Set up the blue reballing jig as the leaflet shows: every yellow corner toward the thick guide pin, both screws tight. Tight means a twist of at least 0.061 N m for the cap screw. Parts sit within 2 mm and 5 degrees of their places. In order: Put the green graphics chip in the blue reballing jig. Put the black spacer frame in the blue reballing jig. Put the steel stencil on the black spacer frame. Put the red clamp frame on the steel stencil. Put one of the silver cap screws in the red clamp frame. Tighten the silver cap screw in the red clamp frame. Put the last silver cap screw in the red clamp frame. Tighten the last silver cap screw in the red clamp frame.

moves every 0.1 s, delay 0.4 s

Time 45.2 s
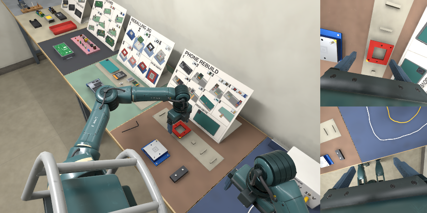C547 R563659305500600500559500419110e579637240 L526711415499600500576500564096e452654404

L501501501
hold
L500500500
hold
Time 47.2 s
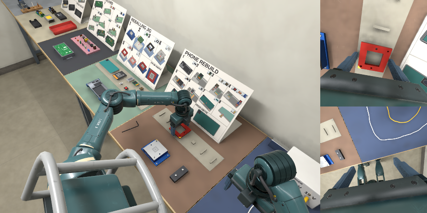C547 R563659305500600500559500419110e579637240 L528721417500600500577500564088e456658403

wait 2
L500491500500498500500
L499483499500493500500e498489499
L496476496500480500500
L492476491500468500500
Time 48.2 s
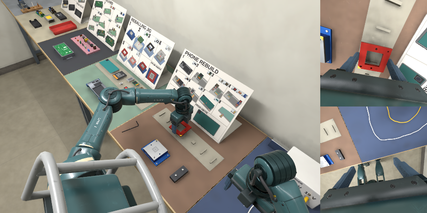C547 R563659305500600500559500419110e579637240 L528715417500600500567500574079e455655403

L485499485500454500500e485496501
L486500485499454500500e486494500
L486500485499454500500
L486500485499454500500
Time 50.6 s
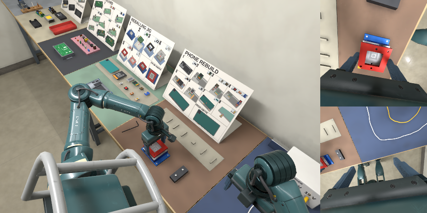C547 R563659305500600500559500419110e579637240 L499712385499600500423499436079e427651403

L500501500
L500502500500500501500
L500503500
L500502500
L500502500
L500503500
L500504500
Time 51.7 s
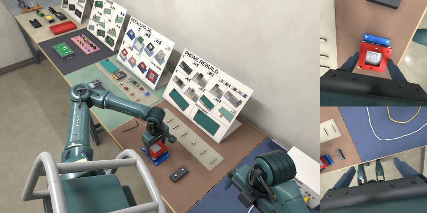C547 R563659305500600500559500419110e579637240 L499714385498600500423499436079e427652403

hold
hold
hold
L500500500500500500514
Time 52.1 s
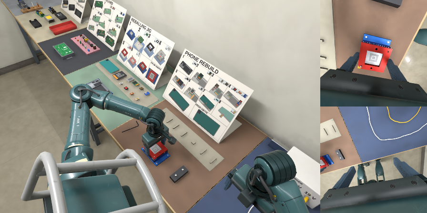C547 R563659305500600500559500419110e579637240 L499716385498600500423499436079e428652403

L500500500500500500506
hold
hold
hold
hold
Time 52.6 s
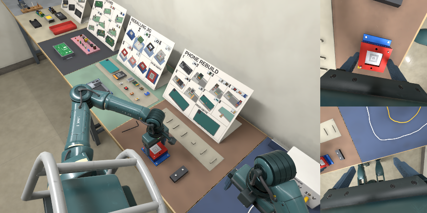C547 R563659305500600500559500419110e579637240 L499716385498600500423499436079e428653403

L501492498
L503484495500502500500
L512483483500508500500e514486500
L521487470500514500500e531482499
L528494459500520500500
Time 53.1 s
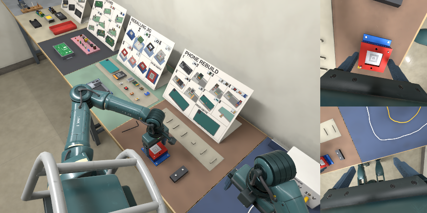C547 R563659305500600500559500419110e579637240 L499716385498600500423499436085e428653403

L530498456500522499460
L529500457499522499460
L526501462499519499460
L521505470499514499460
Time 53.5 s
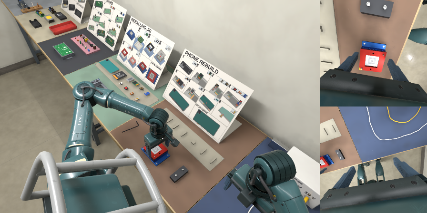C547 R563659305500600500559500419110e579637240 L503710378499600500417499444085e434648403

L516508477500510500463
L510508486500506500500
L505507493e509499497
L501505498499501499500
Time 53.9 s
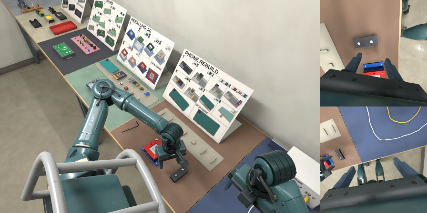C547 R563659305500600500559500419110e579637240 L515710361499600500404499472061e453644401

L500503500
hold
hold
hold
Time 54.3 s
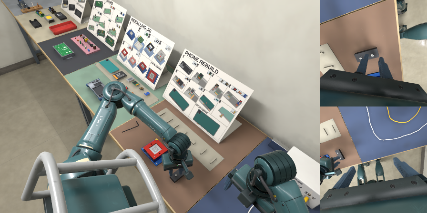C547 R563659305500600500559500419110e579637240 L520713355499600500402499481025e462644399

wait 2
L501505501500500500492
L503511503
L502512502
L501508501
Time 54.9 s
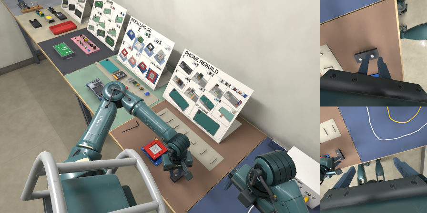C547 R563659305500600500559500419110e579637240 L520714355500600500402500482024e462644399

L500504500
L500503500
hold
L500500500
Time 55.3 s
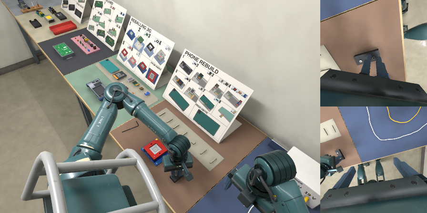C547 R563659305500600500559500419110e579637240 L521717355500600500402500482016e463646399

L500499500500500500484
hold
hold
hold
hold
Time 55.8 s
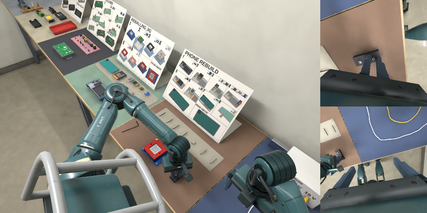C547 R563659305500600500559500419110e579637240 L521719355500600500402500482016e463647399

hold
L500492500
L499483502500498500500
L493475510501492500500
L485473520500485500500
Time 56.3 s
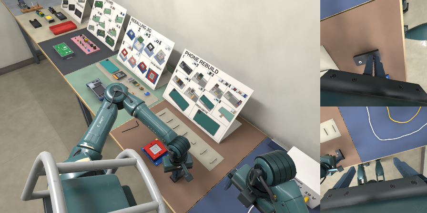C547 R563659305500600500559500419110e579637240 L521718355500600500402500482006e463647399

L476480532500478500500
L470492540500473501500
L467499544500470501500e449507506
L467500544500470500500
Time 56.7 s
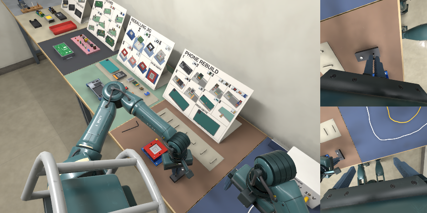C547 R563659305500600500559500419110e579637240 L520712357500600500403500477006e460644400

L470500540500473500500
L474501535500478501500
L479502529501484501500
L483503523501489501500
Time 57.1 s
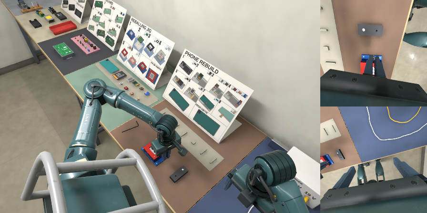C547 R563659305500600500559500419110e579637240 L508707372500600500417500444006e440645403

L490504515500493500500
L495504508500496500500
L498503503
L499502501
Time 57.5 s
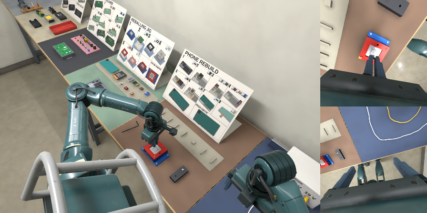C547 R563659305500600500559500419110e579637240 L497708387500600500440500420006e424650402

hold
hold
hold
hold
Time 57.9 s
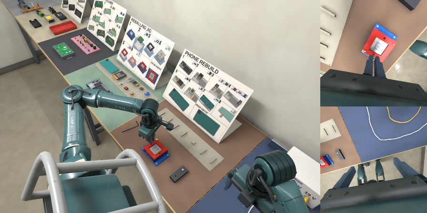C547 R563659305500600500559500419110e579637240 L494709391500600500446500416006e420653402

hold
L499500500500498500500
L499502500500495500500
L499503500500494500500
L500504500
L500504500
L500504500
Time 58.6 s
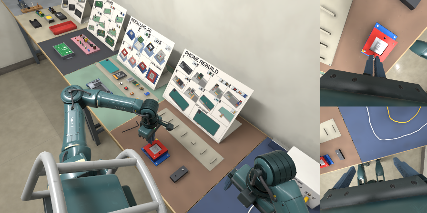C547 R563659305500600500559500419110e579637240 L493709391500600500447500415006e420653402

L500505500
L500505500
L500505500
L500503500
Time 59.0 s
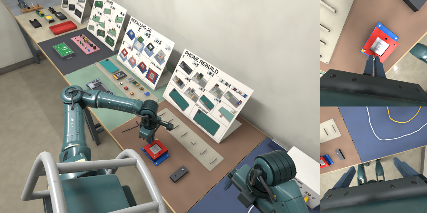C547 R563659305500600500559500419110e579637240 L493711391500600500451500413006e420653402

L500502500
hold
L500501500
hold
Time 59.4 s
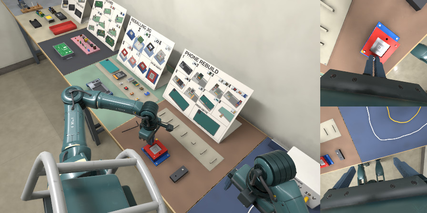C547 R563659305500600500559500419110e579637240 L493713391500600500451500413006e420654402

hold
hold
hold
hold
